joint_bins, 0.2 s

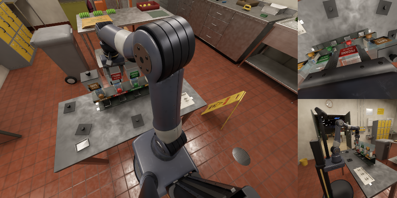R joints -13 22 75 5 80 12, 493 125 344, 2 10 -100, -1 100 9, 60. Torso joints 558. Base. Head -24 56. Camera 6 126 751, 51 -22 -83, -40 -92 0

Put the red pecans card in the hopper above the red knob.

125 138 116 129 131 131 134 128 128 128 128 128 128
